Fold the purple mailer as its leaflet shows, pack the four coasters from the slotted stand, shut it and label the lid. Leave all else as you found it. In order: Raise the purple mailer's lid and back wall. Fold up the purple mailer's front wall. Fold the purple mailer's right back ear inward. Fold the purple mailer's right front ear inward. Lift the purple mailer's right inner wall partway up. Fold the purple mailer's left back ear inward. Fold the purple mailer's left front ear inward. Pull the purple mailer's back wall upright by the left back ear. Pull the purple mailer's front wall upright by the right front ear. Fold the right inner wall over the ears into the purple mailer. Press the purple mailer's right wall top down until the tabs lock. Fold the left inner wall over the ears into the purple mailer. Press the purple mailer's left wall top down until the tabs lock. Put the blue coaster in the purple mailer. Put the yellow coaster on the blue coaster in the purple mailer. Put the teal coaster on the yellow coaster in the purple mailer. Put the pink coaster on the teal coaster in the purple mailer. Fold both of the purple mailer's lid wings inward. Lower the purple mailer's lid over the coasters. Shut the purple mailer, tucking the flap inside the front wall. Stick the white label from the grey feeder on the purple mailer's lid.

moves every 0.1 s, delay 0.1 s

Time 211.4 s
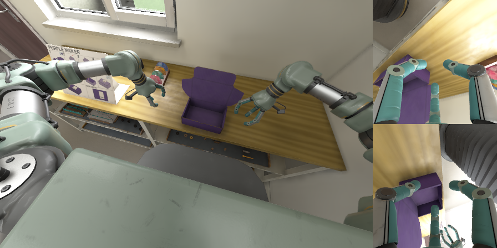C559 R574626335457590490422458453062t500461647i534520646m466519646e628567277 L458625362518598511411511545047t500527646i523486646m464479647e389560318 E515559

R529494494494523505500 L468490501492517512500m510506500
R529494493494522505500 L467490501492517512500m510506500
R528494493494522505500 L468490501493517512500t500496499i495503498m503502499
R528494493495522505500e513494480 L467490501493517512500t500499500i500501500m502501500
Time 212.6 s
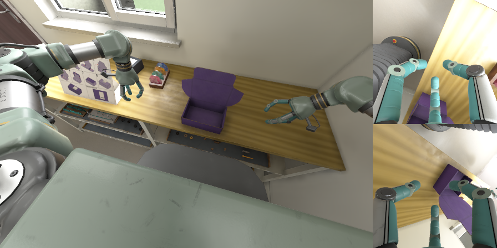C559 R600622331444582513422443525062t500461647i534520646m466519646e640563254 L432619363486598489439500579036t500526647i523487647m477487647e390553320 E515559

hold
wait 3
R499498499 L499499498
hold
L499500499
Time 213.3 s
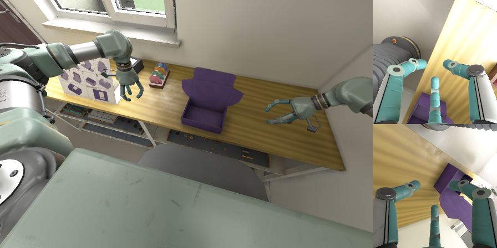C559 R600621331444582513422442525062t500461647i534520646m466519646e640563254 L432619363486598489439500579037t500527647i523487647m477487647e390553320 E515559

R499499499
hold
hold
hold
B499504496
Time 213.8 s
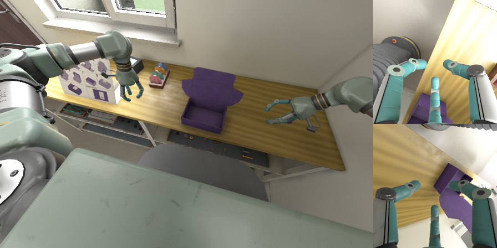C559 R600621331444582513422442525062t500461647i534520646m466519646e640563254 L432620363486598489439500579037t500527647i523487647m477487647e390553320 E515559

B498511488
B497521478
B496529469
B495537461
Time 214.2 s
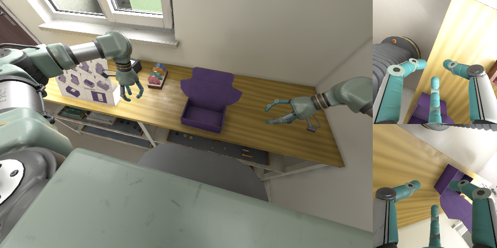C559 R599622331443581513422442525062t500461647i534520646m466519646e637563252 L431619363486598489439500579037t500527647i523487647m477487647e388553322 E515559

B494544453
B493550446
B493556441
B493560436
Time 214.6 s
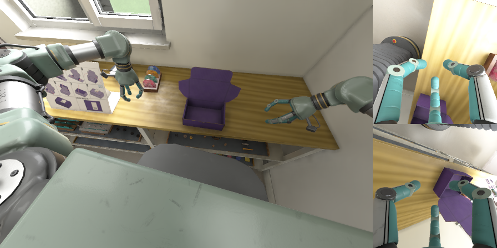C559 R600621332444582513422442525062t500461647i534520646m466519646e637563251 L432620363486598489439500579037t500527647i523487647m477487647e389553323 E515559

B493564431
B493567428
B493569427
B493569427
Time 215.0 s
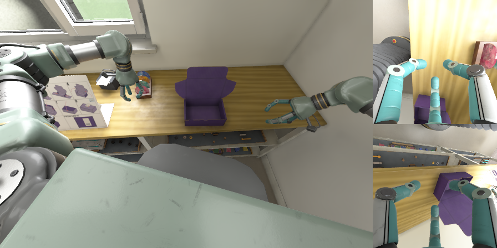C559 R600622332444582513422442525062t500461647i534520646m466519646e637563251 L432619364486598489439500579037t500527647i523487647m477487647e389553324 E515559

B493568427
B493567429
B493564432
B493560436
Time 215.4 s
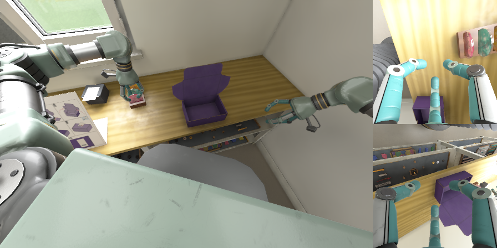C559 R600621332444582513422442525062t500461647i534520646m466519646e638563251 L432620364486598489439500579037t500527647i523487647m477487647e390553324 E515559

B493555441
B494549447
B494542454
B495535462
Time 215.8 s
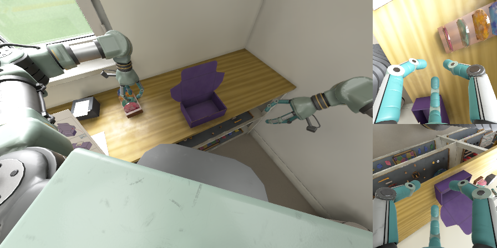C559 R601621332444582513422443525062t500461647i534520646m466519646e640563252 L432620364486598489439500579037t500527647i523487647m477487647e391553322 E515559

B496528471
B497519479
B498511488
hold
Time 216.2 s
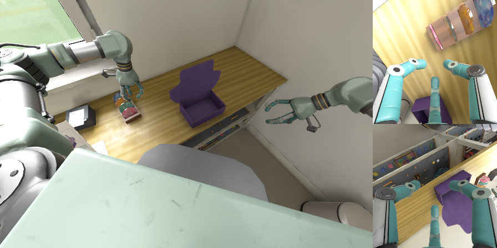C559 R601621331444582513422443525062t500461647i534520646m466519646e641563253 L433620363486598489439500579037t500527647i523487647m477487647e392553320 E515559

hold
hold
hold
hold
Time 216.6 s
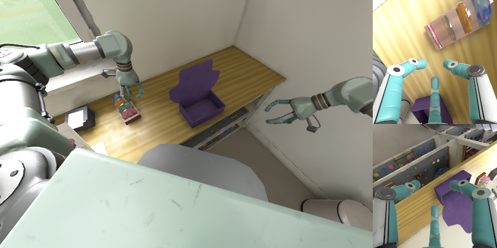C559 R600622331444582513422442525062t500461647i534520646m466519646e640563254 L432619363486598489439500579037t500527647i523487647m477487647e390553320 E515559

hold
L482502512
L466505524
L452507534
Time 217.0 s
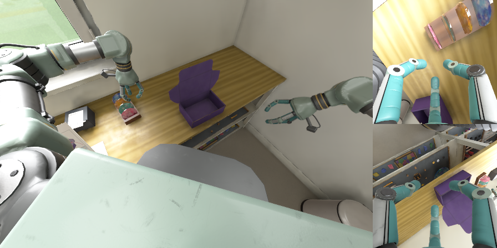C559 R600621331444582513422442525062t500461647i534520646m466519646e641563254 L429620365486598489439500579037t500527647i523487647m477487647e390554320 E515559

L449507536
L448508537501501500500
L449508537
L449508537
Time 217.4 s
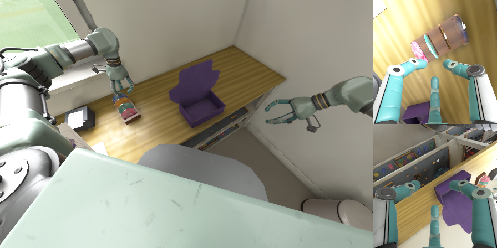C559 R600621331444582513422443525062t500461647i534520646m466519646e641563254 L412623378487598489439501579037t500527647i523487647m477487647e392557321 E515559

L453507534
L467504523
L484501511
hold
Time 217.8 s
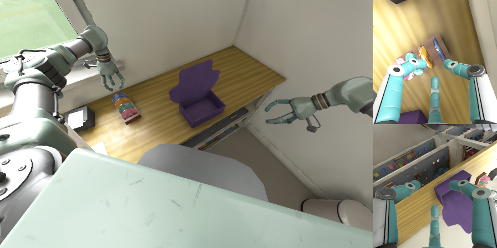C559 R600621331444582513422443525062t500461647i534520646m466519646e641563253 L397626389487598489439501579037t500527647i523487647m477487647e398559325 E515559

L500498499
hold
hold
hold
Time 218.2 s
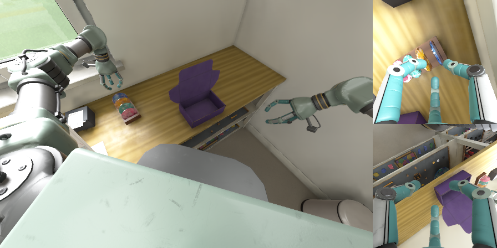C559 R600621331444582513422443525062t500461647i534520646m466519646e641563254 L396626389486599490439500580037t500527647i523487647m477487647e398559325 E515559

hold
L501498499
hold
L501498498
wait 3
L499515498
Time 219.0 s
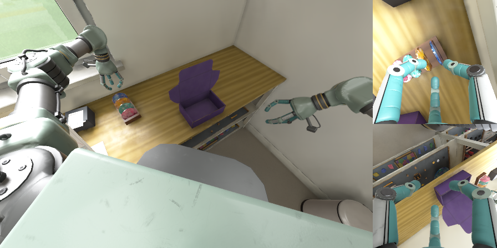C559 R600621331444582513422443525062t500461647i534520646m466519646e641563254 L397626389486599490439500580037t500527647i523487647m477487647e398559325 E515559

L498530497
L497539496
L498536497
L497533497
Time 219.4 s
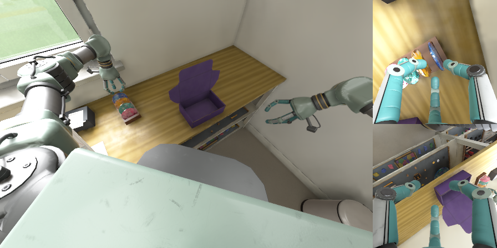C559 R600621331444582513422443525062t500461647i534520646m466519646e641563254 L396637389486598489439500580037t500527647i523487647m477487647e400565325 E515559

L498529497
L499520497
hold
hold
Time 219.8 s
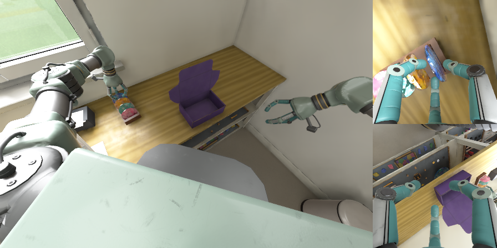C559 R600621331444582513422443525062t500461647i534520646m466519646e641563254 L395646388486598489439500580037t500527647i523487647m477487647e402570326 E515559

hold
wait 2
Lt500495500i497502500m504502500
Li496502500
Lt500495500i496502500m505502500
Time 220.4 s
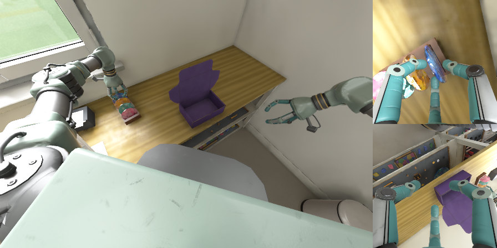C559 R600621331444582513422443525062t500461647i534520646m466519646e641563254 L395646388486598490439500580031t500523647i521488647m479488647e402570326 E515559

Lt500495500i496502500m505502500
Lt500495500i496503500m504502500
Lt500495500i496503500m504503500
Lt500495500i496503500m504503500
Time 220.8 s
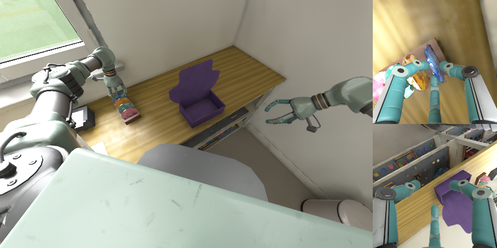C559 R600621331444582513422443525062t500461647i534520646m466519646e641563254 L395646388486599490439500580020t500517647i516491647m484491647e402570326 E515559

Lt500495500i495502500m505503500
Lt500495500i495502500m505503500
Lt500499500i495503500m503501500
Li495503499m500500499
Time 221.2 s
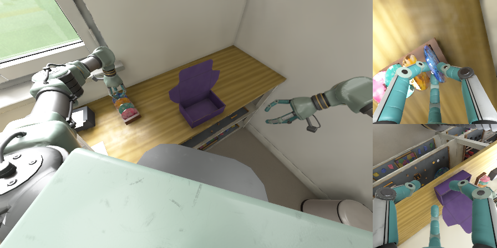C559 R600621331444582513422442525062t500461647i534520646m466519646e641563254 L395646389486599490439500580012t500513647i512492647m488493648e401570326 E515559

L500499498t500500499i494504499
Lt500496498i497502498m504503498
Lt500491496i493505496m509506496
Lt500487494i489508492m514508493
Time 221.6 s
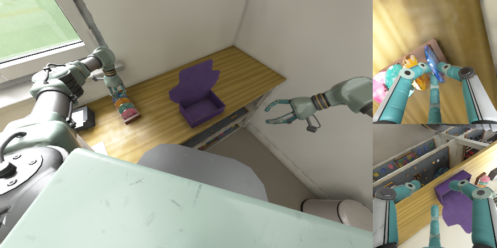C559 R600621331444582513422443525062t500461647i534520646m466519646e641563254 L395646388486598490439500580008t500513647i509494647m490494646e402570326 E515559

Lt500487494i488509492m512508493
Li490509493m509508494
hold
Lm508509494
hold
Li491510493m507509494
hold
hold
Li492511493m507510494
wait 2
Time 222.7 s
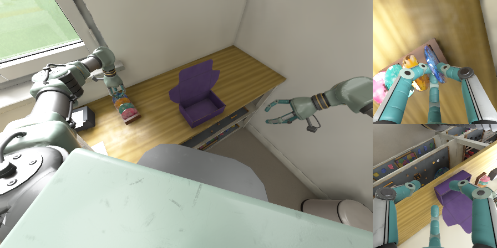C559 R600621331444582513422443525062t500461647i534520646m466519646e641563254 L395646388486599490439500580004t500513647i507495646m493495645e401570326 E515559

L500496498
L500489498
L501481498i493511494m506510495
L501475498e497485502
L501471498i489507492m510507493
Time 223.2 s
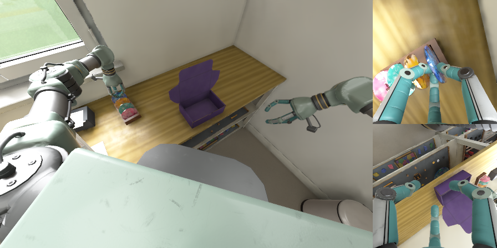C559 R600621331444582513422443525062t500461647i534520646m466519646e641563253 L395642388486599490439500580004t500513647i507495646m493495645e400567325 E515559

L500461499
L500452498
L501446499
L501447498
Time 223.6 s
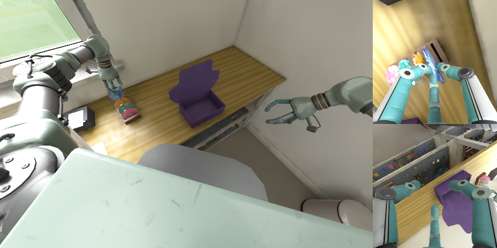C559 R600621331444582513422443525062t500461647i534520646m466519646e641563254 L395629388486599490439500580004t500513647i506494645m494494645e396559324 E515559

L500462498
hold
hold
L500498499
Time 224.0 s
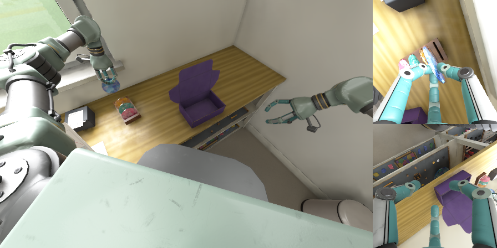C559 R600621331444582513422442525062t500461647i534520646m466519646e641563254 L395618388486599490439500580004t500513647i506494645m494494645e395555324 E515559

hold
L503497497
L516493486501500500500
L531488474502500501500
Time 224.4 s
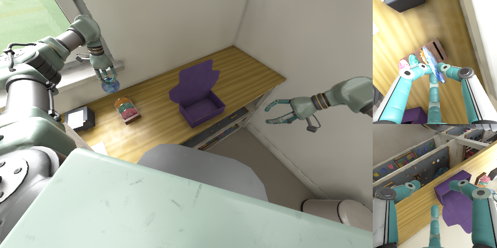C559 R600621331444582513422443525062t500461647i534520646m466519646e641563253 L396617388486599490439500580004t500513647i506494645m494494645e394555323 E515559

L543484464504501501500
L548482460506502502500
L551483459507502502500
L554485461507502502500
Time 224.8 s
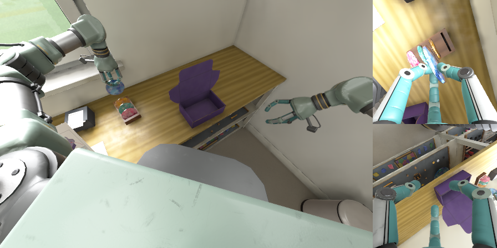C559 R600621331444582513422442525062t500461647i534520646m466519646e641563254 L408613379485599494440495580004t500513647i506494645m494494645e388553317 E515559

L557488465507502502500
L560491469508502502500
L562494472508502502500
L562496474508502502500
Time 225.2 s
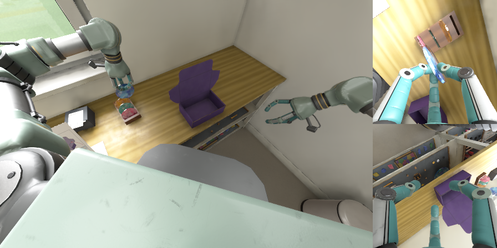C559 R600621332444582513422442525062t500461647i534520646m466519646e641563254 L430609366481598506443484581004t500513647i506494645m494494645e388549318 E515559

L562497475507502502500
L562498475507502502500
L563498476508502502500
L562498476508503502500
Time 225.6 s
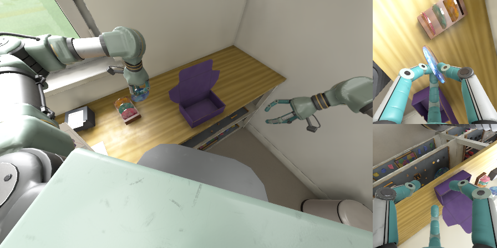C559 R600621331444582513422442525062t500461647i534520646m466519646e640563254 L451609358478596515446475580004t500513647i506494645m494494645e399547327 E515559

L562499478508503502500
L563501481508502502500
L563505489508502502500
L563510497508502502500
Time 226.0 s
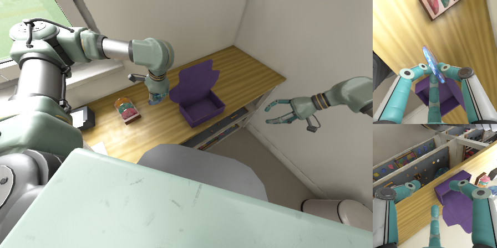C559 R600621331444582513422442525062t500461647i534520646m466519646e640563254 L473609352476594525449466579004t500513647i506494645m494494645e421543338 E515559

L561515508508503502500
L559519515508503502500
L556521521509503502500
L555521523509502502500
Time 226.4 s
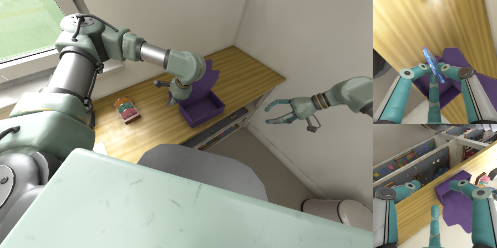C559 R600622331444582513422442525062t500461647i534520646m466519646e640563254 L494614355474590535453457577004t500513647i506494645m494494645e444546342 E515559

L554522523508502502500
L555522524507502501500
L555522524506502501500
L553522524
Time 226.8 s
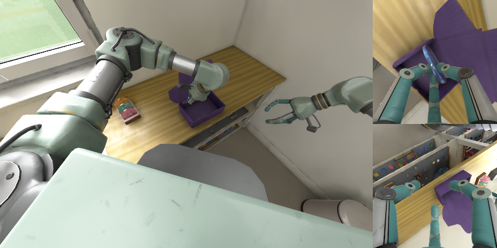C559 R600621331444582513422442525062t500461647i534520646m466519646e640563254 L514623364473586543456449574004t500513647i506494645m494494645e464555341 E515559

L536529522
L514538520
L495546518
L487548517
